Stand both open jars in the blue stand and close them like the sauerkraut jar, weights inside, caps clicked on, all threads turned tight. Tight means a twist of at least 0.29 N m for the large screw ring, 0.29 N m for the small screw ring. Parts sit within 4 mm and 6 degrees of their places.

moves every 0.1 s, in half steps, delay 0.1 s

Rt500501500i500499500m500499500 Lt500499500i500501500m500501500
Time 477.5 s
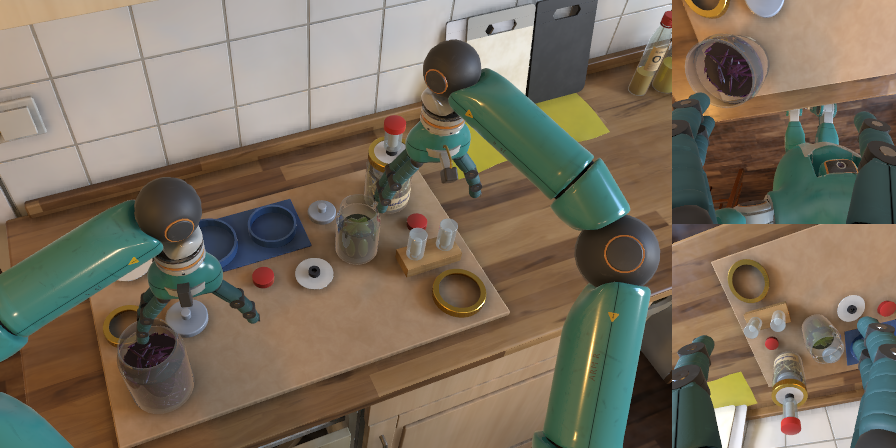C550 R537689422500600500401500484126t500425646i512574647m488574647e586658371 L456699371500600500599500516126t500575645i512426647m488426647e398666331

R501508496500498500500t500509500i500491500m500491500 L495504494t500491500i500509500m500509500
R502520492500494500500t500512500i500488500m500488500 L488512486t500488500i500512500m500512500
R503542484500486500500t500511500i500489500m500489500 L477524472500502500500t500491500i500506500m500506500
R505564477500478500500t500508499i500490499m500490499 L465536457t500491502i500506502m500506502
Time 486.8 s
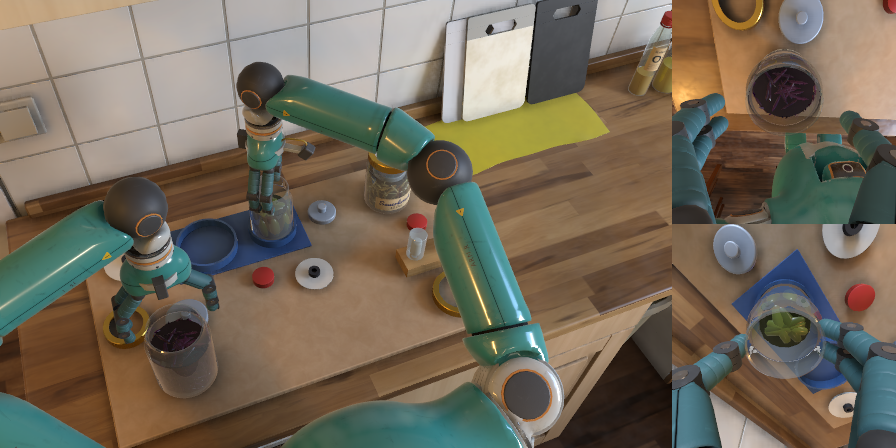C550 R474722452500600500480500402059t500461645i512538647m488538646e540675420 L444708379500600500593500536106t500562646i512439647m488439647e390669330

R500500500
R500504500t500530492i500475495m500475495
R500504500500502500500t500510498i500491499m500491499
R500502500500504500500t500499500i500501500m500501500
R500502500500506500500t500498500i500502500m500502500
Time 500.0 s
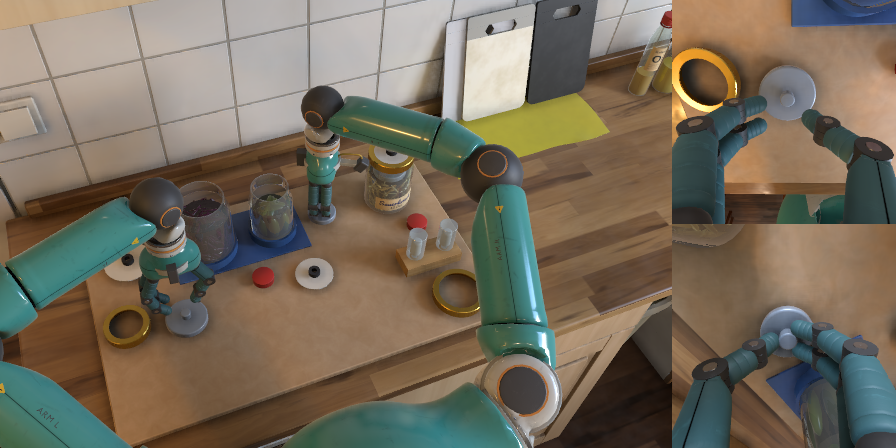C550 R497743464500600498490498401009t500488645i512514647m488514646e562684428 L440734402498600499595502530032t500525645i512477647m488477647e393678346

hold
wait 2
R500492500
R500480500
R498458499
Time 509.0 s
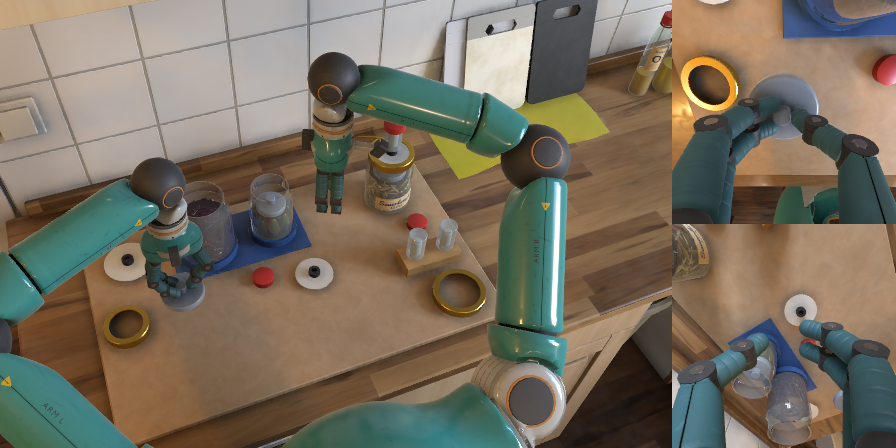C550 R501703434500600500490500401028t500477645i512522647m488522647e571664417 L442721408498600500596502529009t500514645i512489647m488488647e398673350

L508416566500502500500
L510432581
L513460592
L514484595
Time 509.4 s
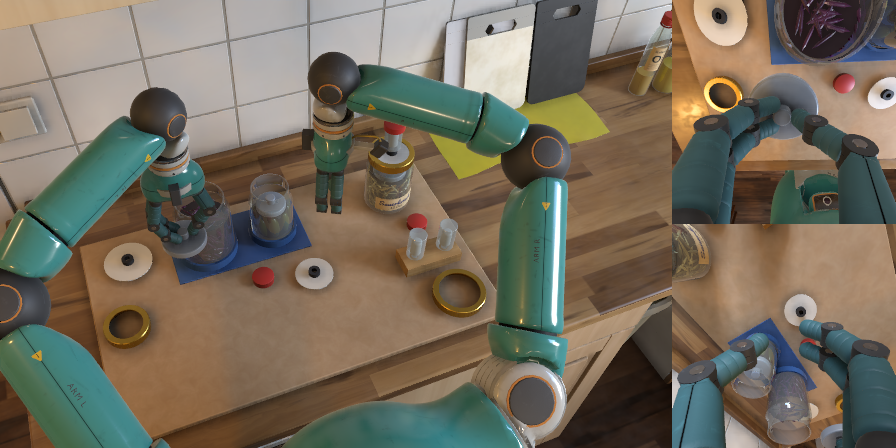C550 R501704434500600500490500401028t500477645i512522647m488522647e571664417 L444705423499600499596502528009t500514645i512489647m488488647e413669362

L510502575500502500500
L505510550
L501508523
hold
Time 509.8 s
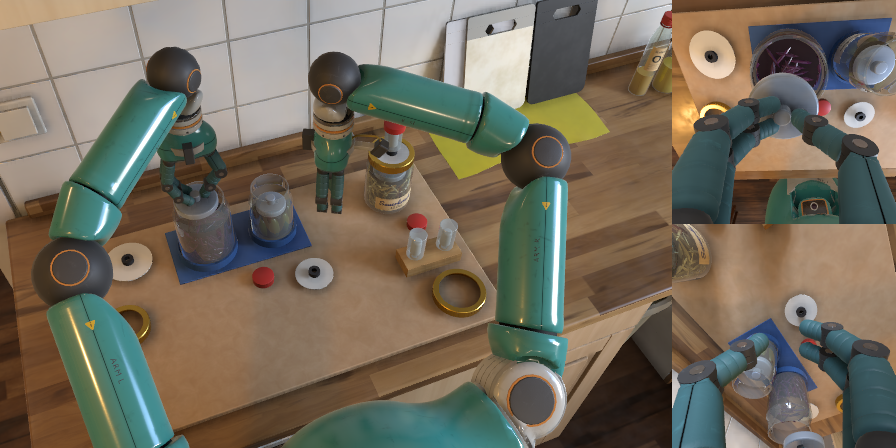C550 R501704434500600500490500401028t500477645i512522647m488522647e571664417 L446705437499600499596502527009t500514645i512489647m488488647e424671371

hold
hold
L498506512
L497514524
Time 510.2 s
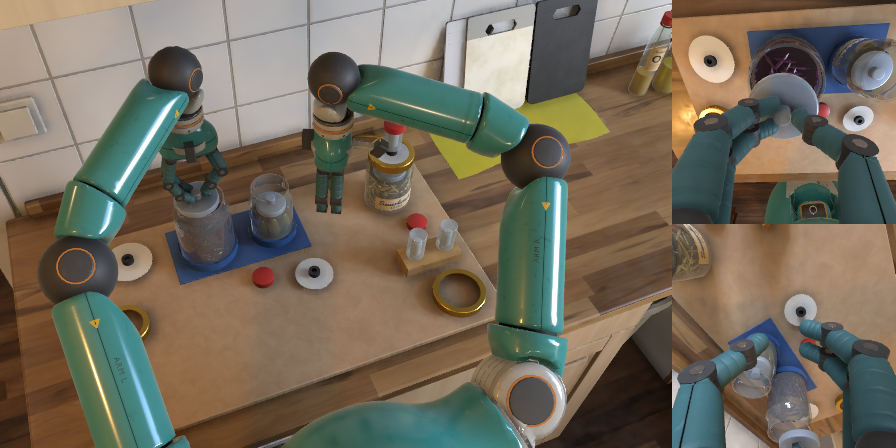C550 R501704434500600500490500401028t500477645i512522647m488522647e571664417 L446705437498600499596502527009t500514645i512489647m488488647e424671371

L497524522
L498532514
L498534506502500501500
L499532502
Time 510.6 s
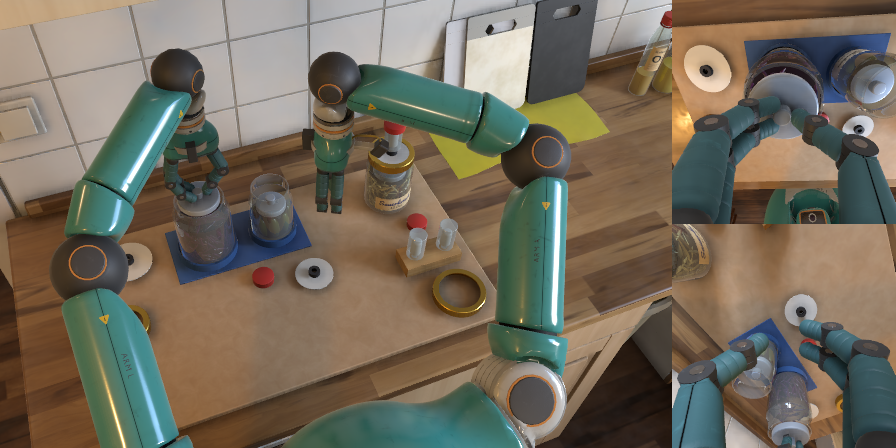C550 R501704434500600500490500401028t500477645i512522647m488522647e571664417 L445712441498600499596502527009t500514645i512489647m488488647e424674373

L500524500
L501520498
hold
L500502500
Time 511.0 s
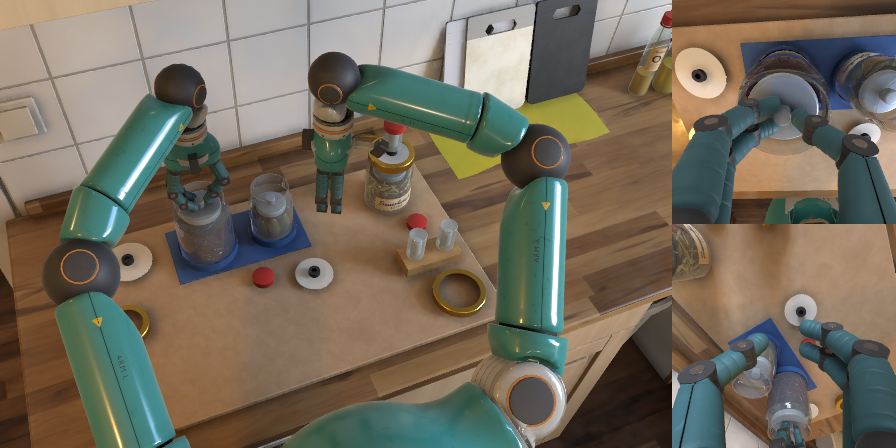C550 R501704434500600500490500401028t500477645i512522647m488522647e571664417 L445717441498600500596502527009t500514645i512489647m488488647e422676373

hold
hold
L500500500t500497499i500503499m500503499
Lt500499500i500501500m500501500
Lt500501500i500499500m500499500
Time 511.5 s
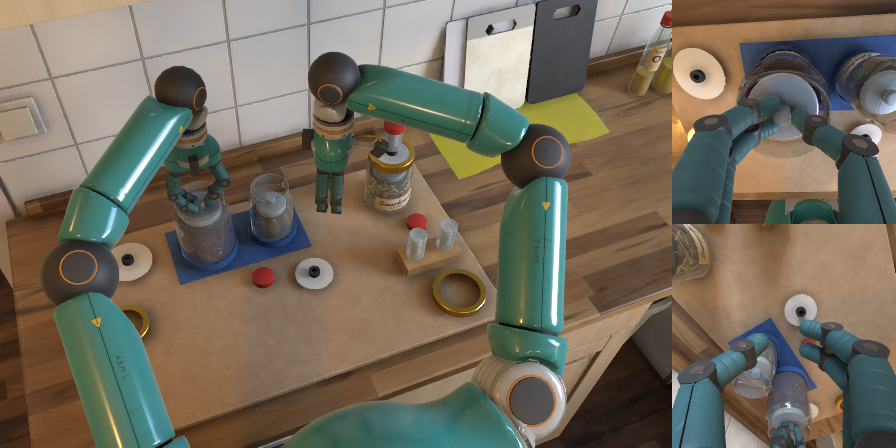C550 R501704434500600500490500401028t500477645i512522647m488522647e571664417 L445717441498600500596502528010t500515646i512488647m488488647e422676373

Lt500502500i500498500m500498500
Lm500498500
Li500498500m500498500
Li500498500m500498500
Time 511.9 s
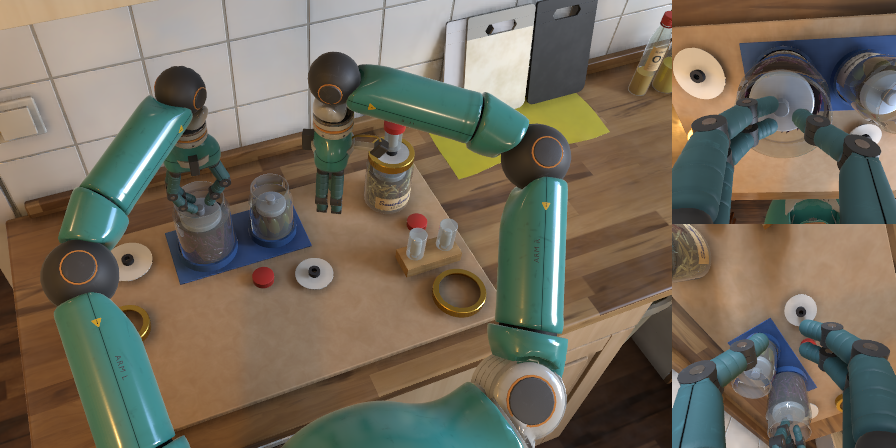C550 R501704434500600500490500401028t500477645i512522647m488522647e571664417 L445717441498600500596502528014t500517646i512486647m488486647e422676373

hold
L500498500
L500488500
L500476500
L502470501
